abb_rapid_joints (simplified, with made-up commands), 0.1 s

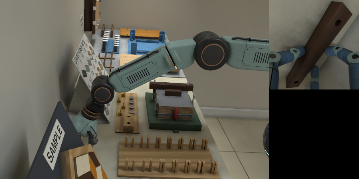R joints -10 76 41 -2 35 6, 779 130 17, 41 6 -91, 91 8 41, 45, tips 0 -28 145, 26 17 146, -26 17 146. Torso joints 321. Base. Camera 490 1074 671, 8 -91 -40, -99 -12 7
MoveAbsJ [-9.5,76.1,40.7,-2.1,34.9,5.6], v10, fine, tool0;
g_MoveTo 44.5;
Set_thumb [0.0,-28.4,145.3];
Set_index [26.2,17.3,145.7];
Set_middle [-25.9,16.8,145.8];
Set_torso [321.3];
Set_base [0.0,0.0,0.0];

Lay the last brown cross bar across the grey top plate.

MoveAbsJ [-9.4,77.2,37.8,-1.4,40.5,5.0], v150, fine, tool0;
g_MoveTo 0.0;
Set_thumb [0.0,-9.0,136.8];
Set_index [0.2,-0.2,131.6];
Set_middle [0.1,-0.3,131.6];
